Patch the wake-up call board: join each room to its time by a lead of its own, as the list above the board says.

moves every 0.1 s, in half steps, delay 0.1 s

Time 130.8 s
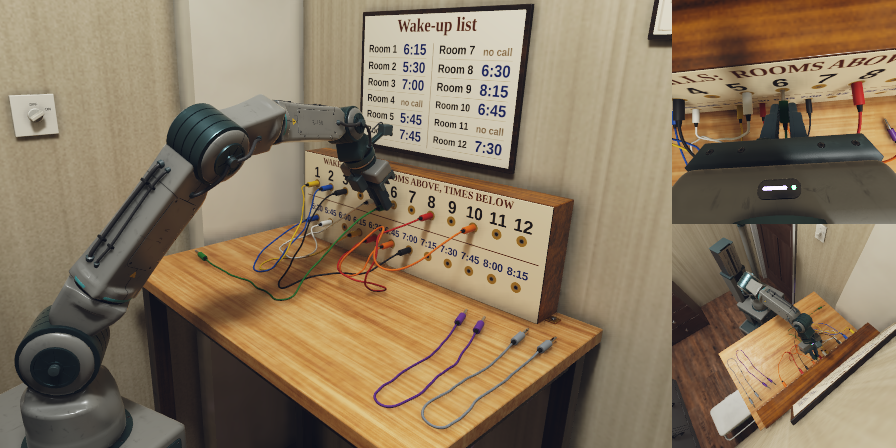C517 R532578547541583538567500426013e457528452

R522500521
R522502521505500496500
R516502515
R515502514
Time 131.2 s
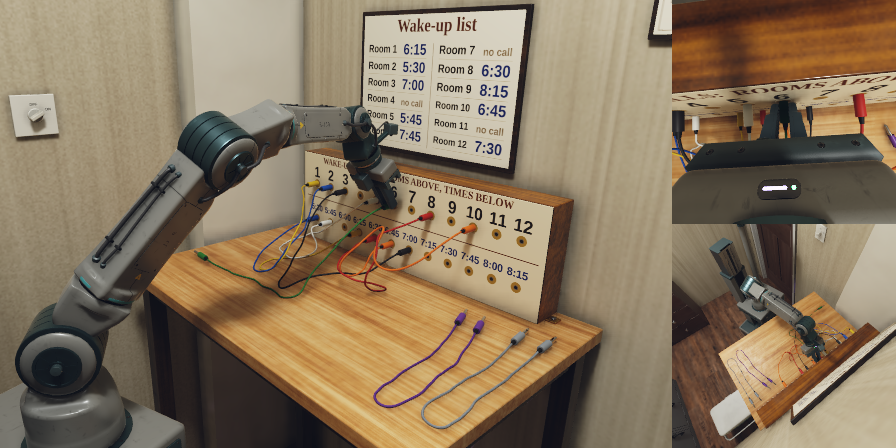C517 R534578549541583538567500426013e460531455

hold
hold
R507500507502500497500
R503500502501500498516
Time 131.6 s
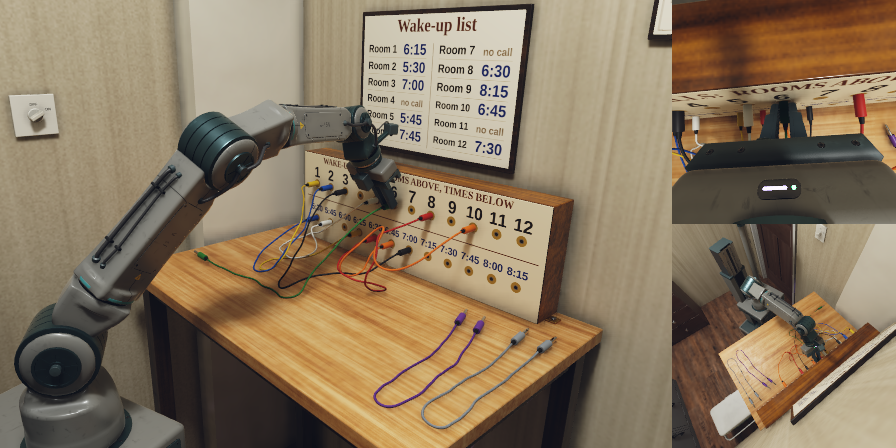C517 R534578549541583537567500426013e460531456

R502500501
hold
R498498499
R498498499
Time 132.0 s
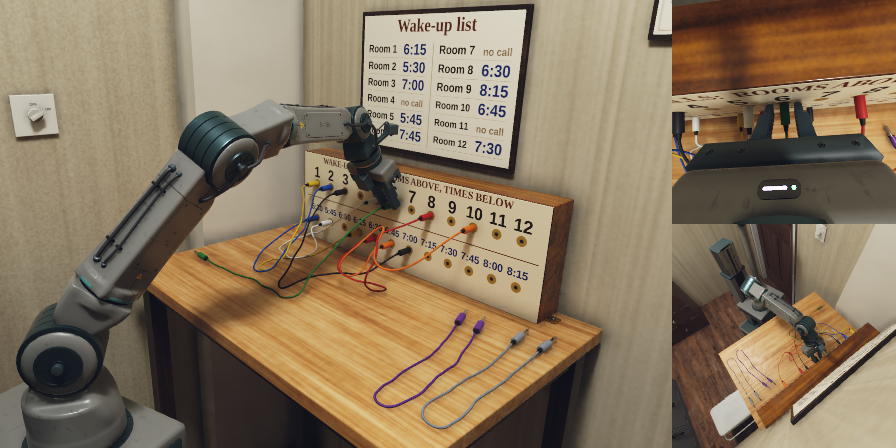C517 R535579550541583538567500426029e460531455

R493494493
R484488485
R463480477500496500500
R444478472500492500500
